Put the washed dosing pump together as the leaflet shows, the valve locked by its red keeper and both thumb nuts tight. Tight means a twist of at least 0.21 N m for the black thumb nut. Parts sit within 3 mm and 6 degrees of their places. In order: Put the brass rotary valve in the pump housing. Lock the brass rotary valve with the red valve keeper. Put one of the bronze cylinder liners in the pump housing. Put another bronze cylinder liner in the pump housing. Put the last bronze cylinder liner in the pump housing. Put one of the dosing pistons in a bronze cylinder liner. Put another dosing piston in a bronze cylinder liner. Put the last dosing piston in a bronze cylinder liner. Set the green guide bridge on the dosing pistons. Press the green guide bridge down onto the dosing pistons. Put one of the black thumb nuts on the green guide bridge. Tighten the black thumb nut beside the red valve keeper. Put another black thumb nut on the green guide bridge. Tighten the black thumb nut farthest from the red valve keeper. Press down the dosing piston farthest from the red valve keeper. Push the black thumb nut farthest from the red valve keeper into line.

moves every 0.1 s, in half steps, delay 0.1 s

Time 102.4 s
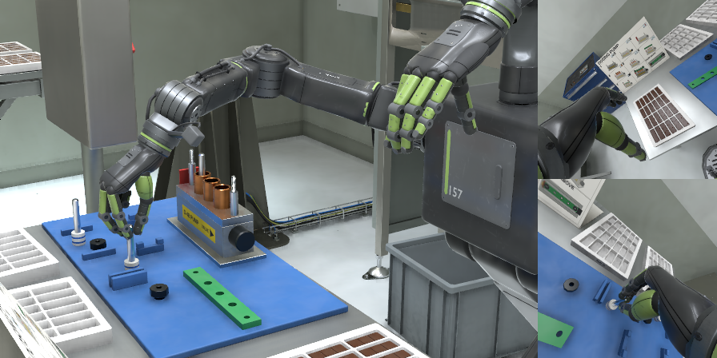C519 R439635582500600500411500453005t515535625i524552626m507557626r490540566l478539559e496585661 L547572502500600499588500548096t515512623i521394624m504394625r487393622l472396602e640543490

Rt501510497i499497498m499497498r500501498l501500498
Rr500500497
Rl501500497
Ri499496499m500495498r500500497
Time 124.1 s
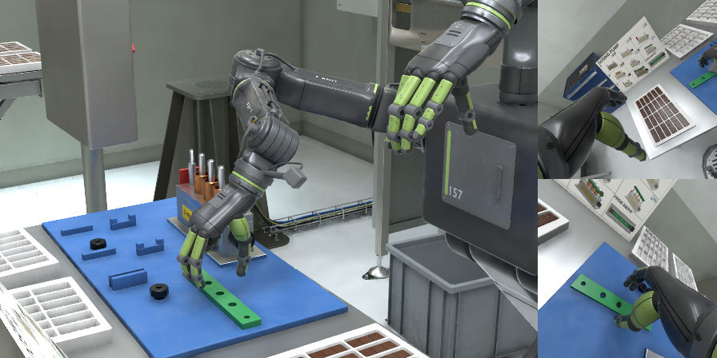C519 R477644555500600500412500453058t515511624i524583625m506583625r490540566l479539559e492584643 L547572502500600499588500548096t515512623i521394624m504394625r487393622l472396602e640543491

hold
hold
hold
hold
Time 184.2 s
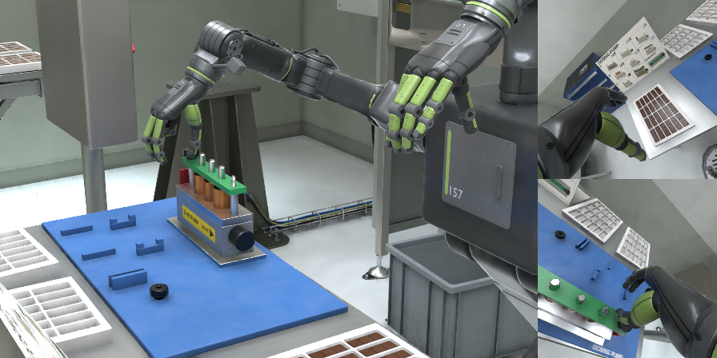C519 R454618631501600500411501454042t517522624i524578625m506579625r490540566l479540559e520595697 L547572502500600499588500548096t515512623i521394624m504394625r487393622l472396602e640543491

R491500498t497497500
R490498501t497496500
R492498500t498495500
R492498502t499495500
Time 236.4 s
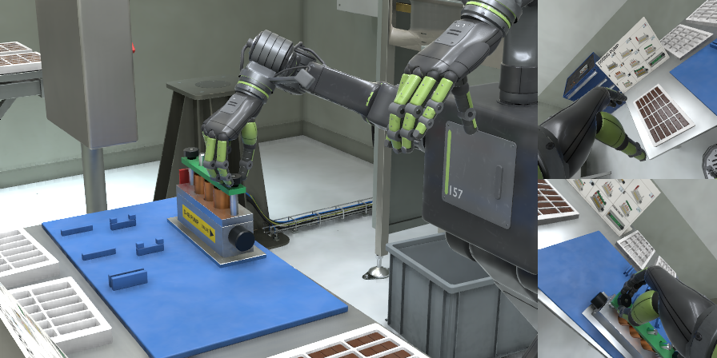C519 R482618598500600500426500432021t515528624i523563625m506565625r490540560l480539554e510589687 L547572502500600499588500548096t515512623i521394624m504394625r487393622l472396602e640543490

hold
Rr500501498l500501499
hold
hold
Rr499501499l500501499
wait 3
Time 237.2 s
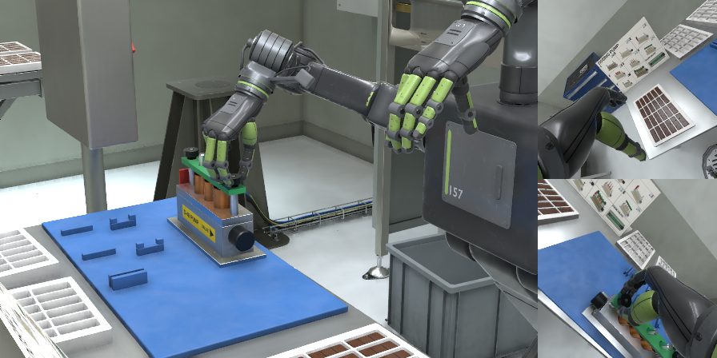C519 R482618598500600500426500432021t515528624i523563625m506565625r490542556l478541551e510589687 L547572502500600499588500548096t515512623i521394624m504394625r487393622l472396602e640543490

hold
R500498500500512500500
R500498500498524501500
R500498500498528501500
R500498500500528500500e495482489
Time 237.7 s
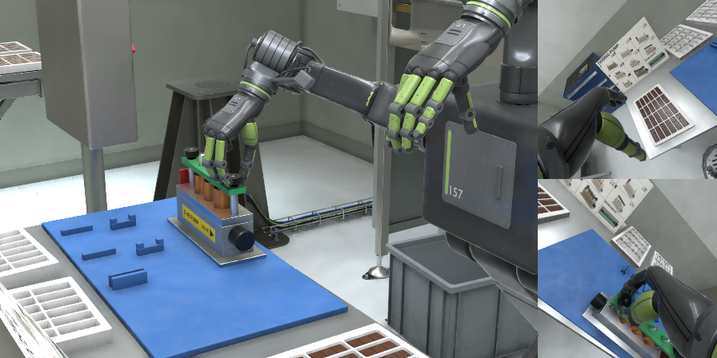C519 R482618598500600500419500441021t515528624i523563625m506565625r490542556l478541551e510589686 L547572502500600499588500548096t515512623i521394624m504394625r487393622l472396602e640543490

R500498500500528500500
R500498500500528500500
R500498500500528500500
R501498502501528502500
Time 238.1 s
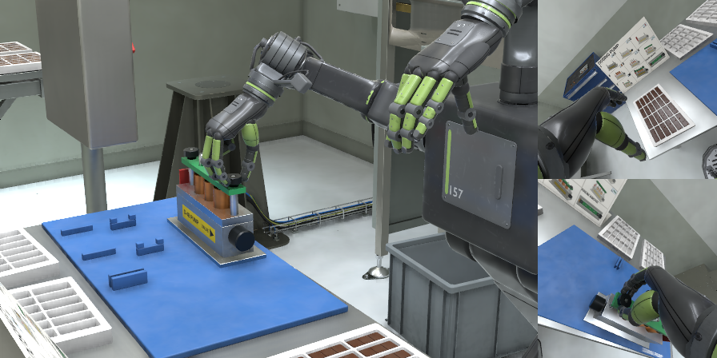C519 R482618598500600499409500459021t515528624i523563625m506565625r490542556l478541551e508586683 L547572502500600499588500548096t515512623i521394624m504394625r487393622l472396602e640543490

R501498502501528502500
R500498500500528500500
R501496502500526500500
R501496502500526500500t501525491i499490497r500501499l500501500
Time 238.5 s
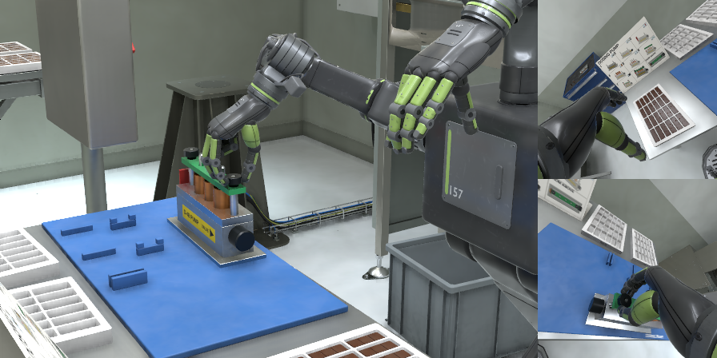C519 R482618598500600500402500479021t515528624i523563625m506565625r490542556l478541551e506583679 L547572502500600499588500548096t515512623i521394624m504394625r487393622l472396602e640543490

R501498502500528500500
R501496502500528500500t502529489i498488496m499484493
R501496502501528502500t503531488i498487496
R501496502501528502500t503532487i497486495m499482492e493480477
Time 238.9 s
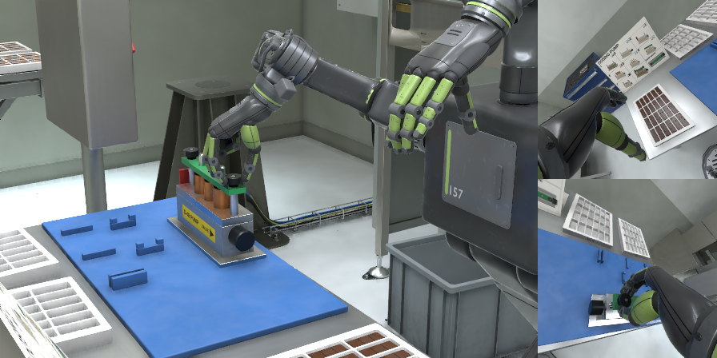C519 R482618598500600500400500500021t514528624i524563625m506565625r490543556l478542551e503580674 L547572502500600499588500548096t515512623i521394624m504394625r487393622l472396602e640543490

R501496502500528500500t504534485i497485494
R501496502500528500500t504535484i497485494m499481491e498476478
R501496502500526500500t505535485e502468479
R501496504500526500500e505466480
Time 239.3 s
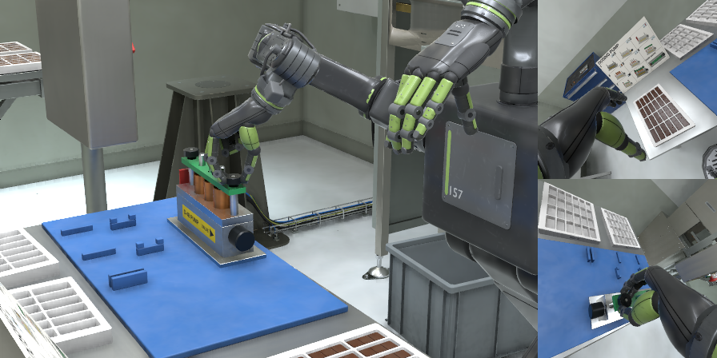C519 R482618598500600500402500521020t514528624i524562625m505564625r490543556l478542551e502576669 L547572502500600499588500548096t515512623i521394624m504394625r487393622l472396602e640543490

R499496504500528500500e506464477
R499496504500526500500e508466479
R501496504500516500500
hold
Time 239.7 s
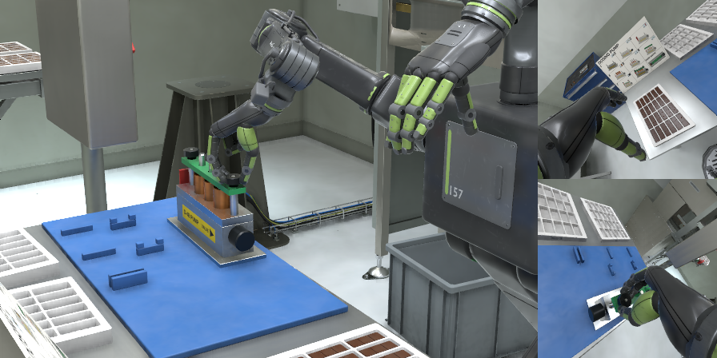C519 R482618598500600500408500539019t514528624i525562625m504563625r490543556l478542551e503569664 L547572502500600499588500548096t515512623i521394624m504394625r487393622l472396602e640543490

hold
hold
R501498502
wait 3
Rt503531488i497487495m501485493
Rt501513496i499494498m501494497
Rt500499500i500501500m500501500
Rt500497500i500503500m499502500
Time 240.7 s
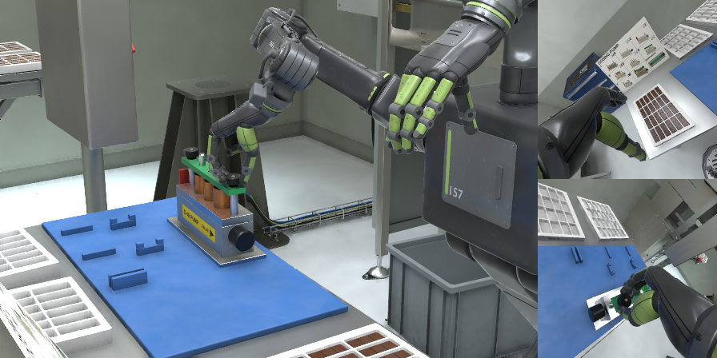C519 R482618598500600500408500540021t514527624i525563625m505564625r490543556l478542551e503568664 L547572502500600499588500548096t515512623i521394624m504394625r487393622l472396602e640543490

Rt500496500i500505500m499504500
R502498501t500488500i500515500m500514500r500500503l501498502
Rt501487499i500513500m501513500r500499504l500499503
Rt501492500i499509500m502509500r500498507l501498506
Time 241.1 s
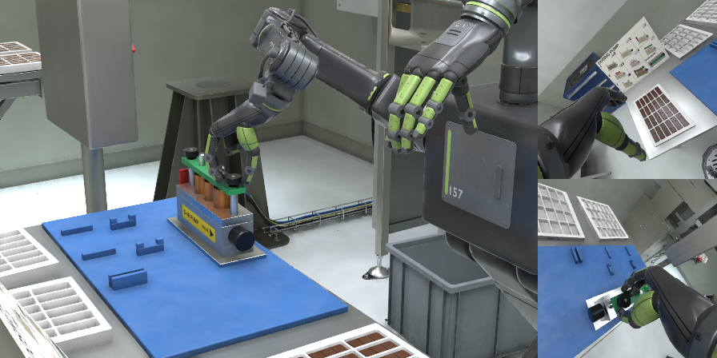C519 R482618598500600500408500540038t514519624i525573625m504572625r490542557l478541552e504568664 L547572502500600499588500548096t515512623i521394624m504394625r487393622l472396602e640543490

Rt501498500m502503500l500500504
Rr500500504l500500502
Rr500500502l500500502
Rt500501500r500500502
hold
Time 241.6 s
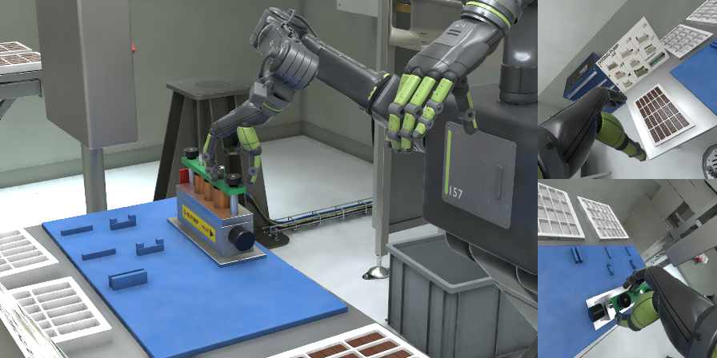C519 R482618598500600500408500540049t515514624i524578625m506578625r490541564l478540557e503568664 L547572502500600499588500548096t515512623i521394624m504394625r487393622l472396602e640543490

Rr500500502l501500501
Rr500499501
Rl501500501
Rl500499501
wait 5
R501498502500484500500e513492515
R501496502500464500500
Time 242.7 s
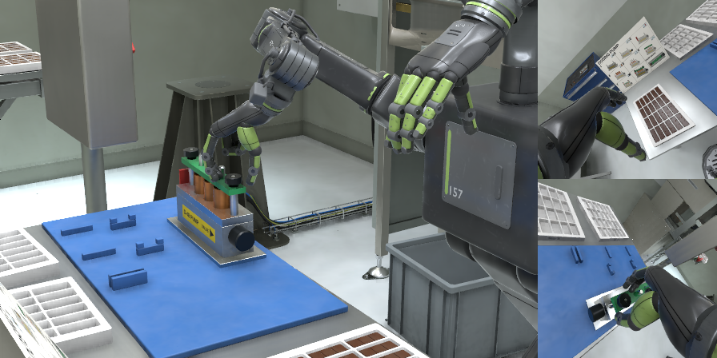C519 R482618598500600500408501538048t515515624i524578625m506578625r490540566l478539560e504568664 L547572502500600499588500548096t515512623i521394624m504394625r487393622l472396602e640543490

R501496502500444500500e517520551
R501498502502430499500
R501498502500424500500
R502498501500424500500
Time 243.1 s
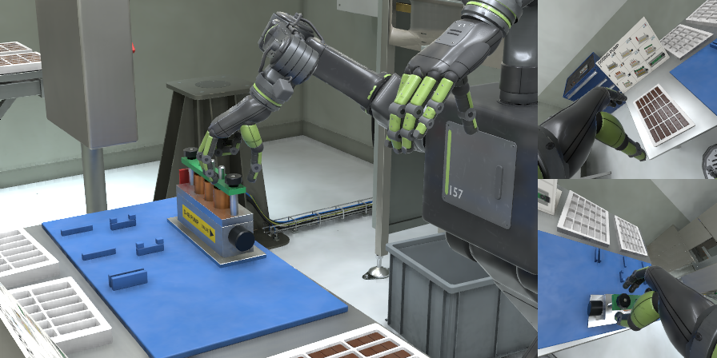C519 R482617598500600500400500494048t515515624i524578625m506578625r490540566l478539560e507572674 L547572502500600499588500548096t515512623i521394624m504394625r487393622l472396602e640543490

R502498499500424500500
R502500499500428500500
R500498500500442500500
R500498500500460500500
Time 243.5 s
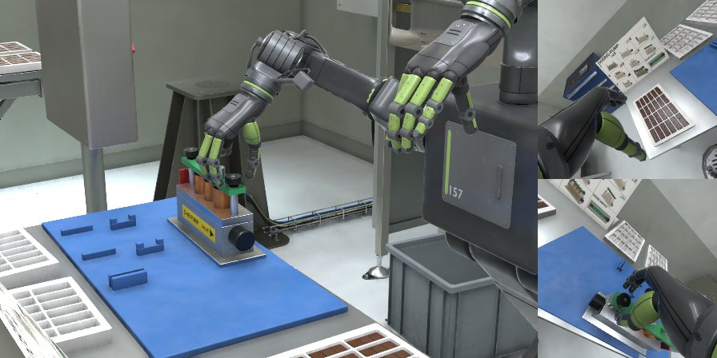C519 R482617598500600500418500443048t515515624i524578625m506578625r490540566l478539560e511582685 L547572502500600499588500548096t515512623i521394624m504394625r487393622l472396602e640543490

R502498499500480500500
R502498499500494500500
hold
hold
hold
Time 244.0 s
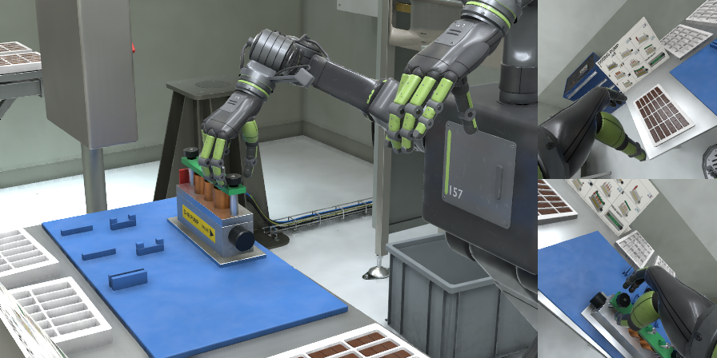C519 R481617598499600500426499433048t515515624i524578625m506578625r490540566l478539560e512585688 L547572502500600499588500548096t515512623i521394624m504394625r487393622l472396602e640543490

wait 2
R499498498
R496500495
R493500490499498498500
R492500488
R492498486
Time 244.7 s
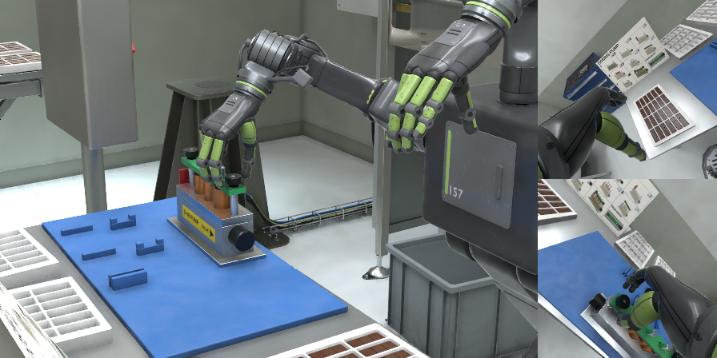C519 R480617597500600499426500433048t515515624i524578625m506578625r490540566l478539560e512585687 L547572502500600499588500548096t515512623i521394624m504394625r487393622l472396602e640543490

R496498485502500499500
R500498485
R502498485t501504500
R502498485t502506500
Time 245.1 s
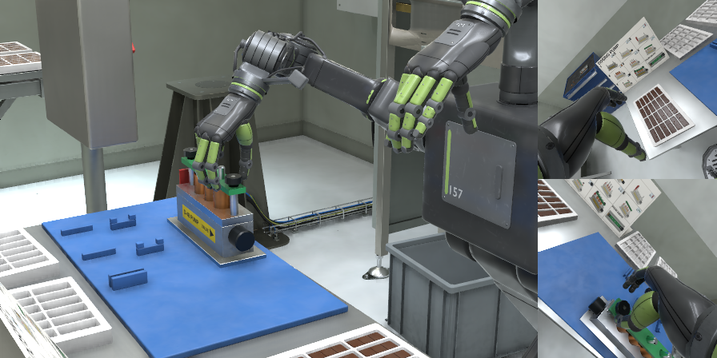C519 R479617595501600500426501432052t513511624i524578625m506578625r490540566l478539560e510583684 L547572502500600499588500548096t515512623i521394624m504394625r487393622l472396602e640543490

R501498487t502507500
R501498487t502509500
R498498486t502510500
R494498487t502510500e498488492
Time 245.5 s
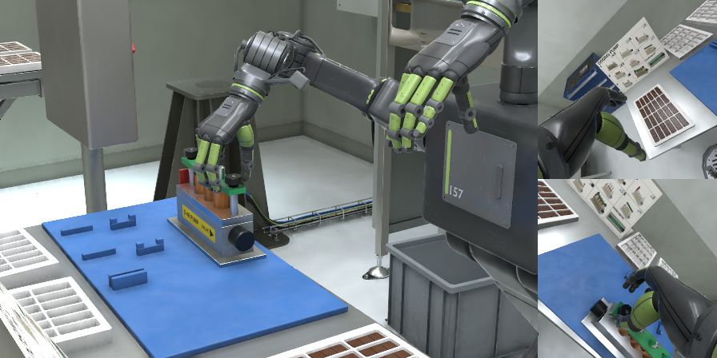C519 R480617592501600500426501432053t515510624i524578625m506578625r490540566l478539560e509582682 L547572502500600499588500548096t515512623i521394624m504394625r487393622l472396602e640543490

R492498488t501511500
R492498488
R488500489t498511499
R490500493t497506499
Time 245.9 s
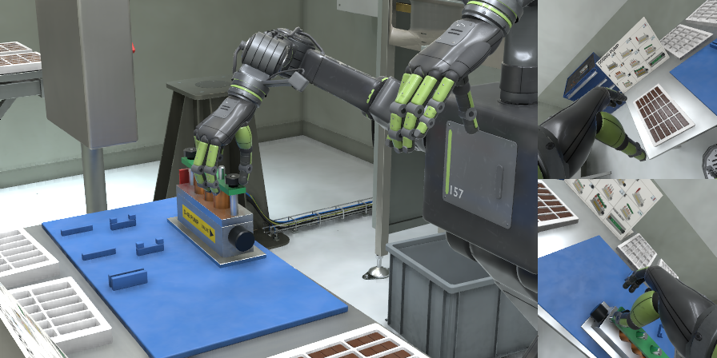C519 R479617590501600500426501432046t518517625i524578625m506578625r490540566l478539560e508580680 L547572502500600499588500548096t515512623i521394624m504394625r487393622l472396602e640543490

R491498496t496504499
R493498496t496500500
R493500496t497498500
R491500498t497496500
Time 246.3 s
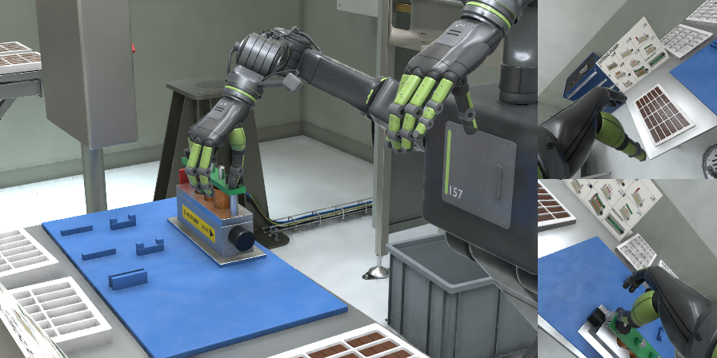C519 R477617588501600500426501432040t516523624i524578625m506578625r490540566l478539560e507580679 L547572502500600499588500548096t515512623i521394624m504394625r487393622l472396602e640543490

R490498501t498495500
R490498503t498494500
R492498502t498494500
R493498504t498494500
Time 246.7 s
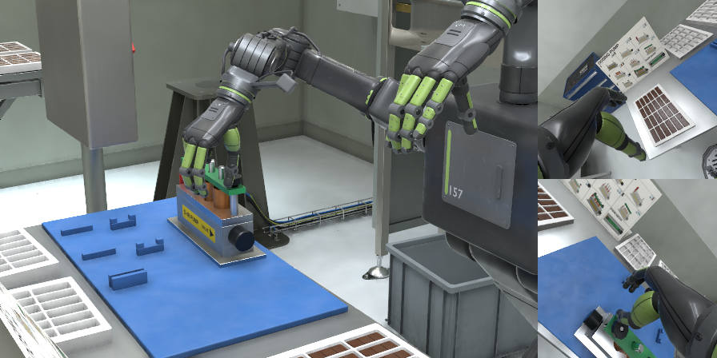C519 R474618588501600500426501432043t515520624i524578625m506578625r490540566l478539560e506580678 L547572502500600499588500548096t515512623i521394624m504394625r487393622l472396602e640543490

R493498506t498494500
R495500510t498494500
R495500512t497494501
R496500514t496493501
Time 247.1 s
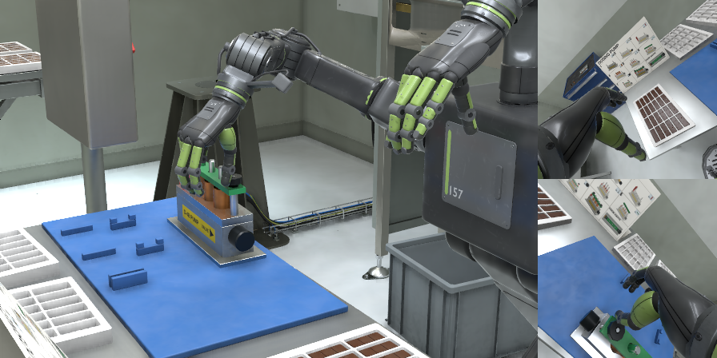C519 R472617588501600500426501432045t517518624i524578625m506578625r490540566l478539560e506580679 L547572502500600499588500548096t515512623i521394624m504394625r487393622l472396602e640543490

R496500516
R498502515t494492500
R501502516t492491500
R501502518t492489500
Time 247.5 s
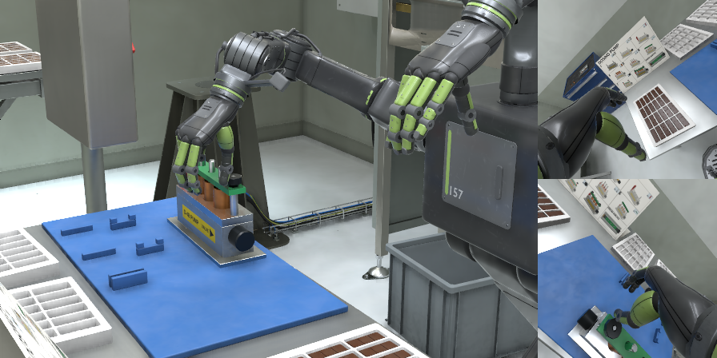C519 R471617590500600500426500433044t519519625i524578625m506578625r490540566l478539560e507581680 L547572502500600499588500548096t515512623i521394624m504394625r487393622l472396602e640543490

R506502519t493488500
R509500516t497488500
R512500511t500489500
R513498509t503492500
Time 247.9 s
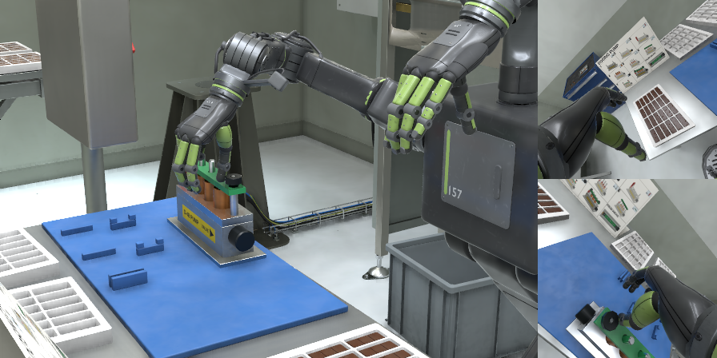C519 R471618593501600500426501432049t508515624i524578625m506578625r490540566l478539560e508582682 L547572502500600499588500548096t515512623i521394624m504394625r487393622l472396602e640543490

R510498507t505496500
R510498505t506499500
R512498505t507500500
R514498504t508501500
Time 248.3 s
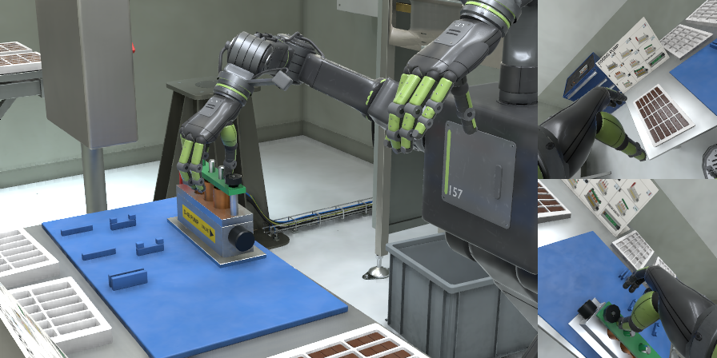C519 R473618595500600500427500432054t509509624i524578625m506578625r490540566l478539560e509584684 L547572502500600499588500548096t515512623i521394624m504394625r487393622l472396602e640543490

R515496502t508503500
R515496500t507505500
R514498498t507505500
R513498496t507505500
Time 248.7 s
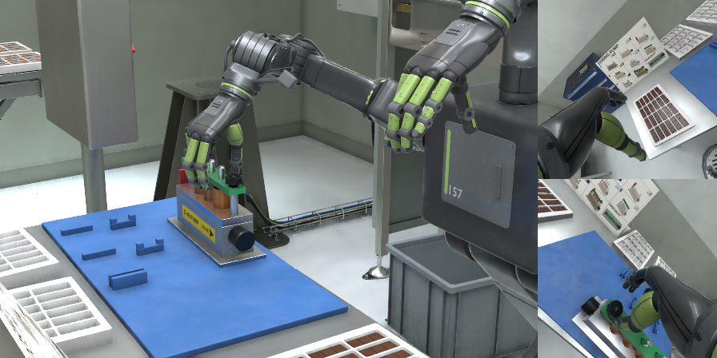C519 R475618596500600500427501432053t513510624i524578625m506578625r490540566l478539560e510584685 L547572502500600499588500548096t515512623i521394624m504394625r487393622l472396602e640543490

R515498494t507505501
R517498493t508505501
R522498496t509505501
R525498501t511505500
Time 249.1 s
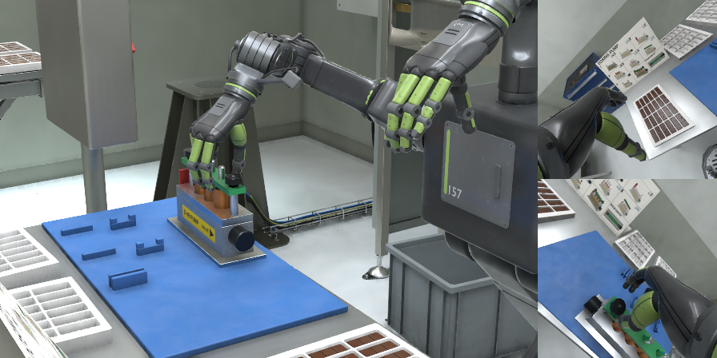C519 R477618597500600500427501432050t511513624i524578625m506578625r490540566l478539560e510584685 L547572503500600499588500548096t515512623i521394624m504394625r487393622l472396602e640543490

R520496505t506505500
R513498509t500502500
R506498507t495498500
Rt494498500
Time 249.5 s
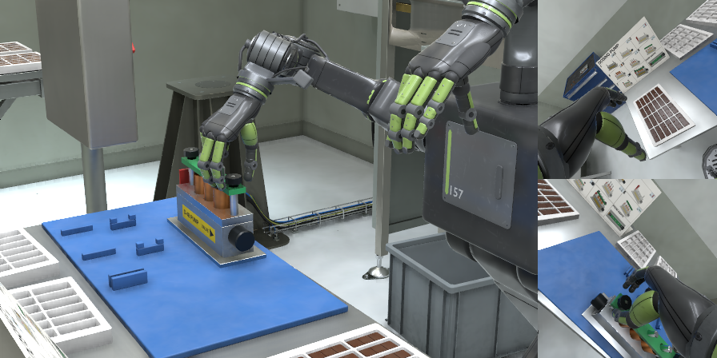C519 R481618597500600500427500432045t522518625i524578625m506578625r490540566l478539560e512585687 L547572502500600499588500548096t515512623i521394624m504394625r487393622l472396602e640543490

R502498499t495498500
hold
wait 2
R500496500t500505500i500495501m500495500
R501496502499500502500
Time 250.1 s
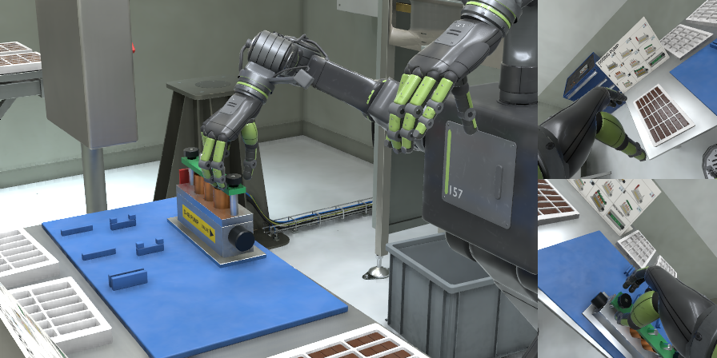C519 R482618598501600500426501432047t515516625i524578625m506578625r490540566l478539560e512585687 L547572502500600499588500548096t515512623i521394624m504394625r487393622l472396602e640543490

Rt500505500m500495500
R502498499t500505500i500494500m500495500
Rt500505500i500493500m500495500
Rt500505500i500493500m500495500
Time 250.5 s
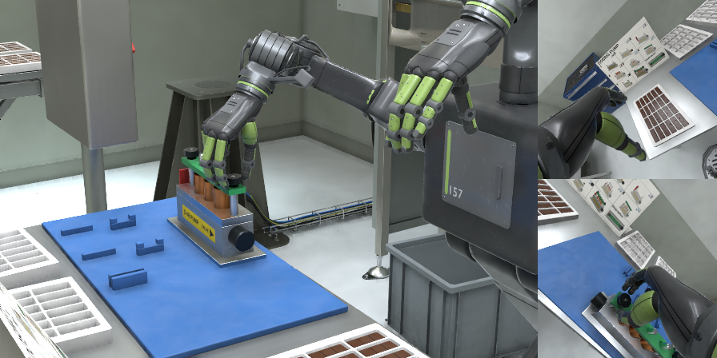C519 R482618598500600500426499432036t515521625i524572626m506572625r490540566l478539560e512586688 L547572502500600499588500548096t515512623i521394624m504394625r487393622l472396602e640543490

Rt500505500i500493500m500495500
Rt500505499i500493499m500495500
Rt500500499i500493499m500495500
Ri500498499m500495500
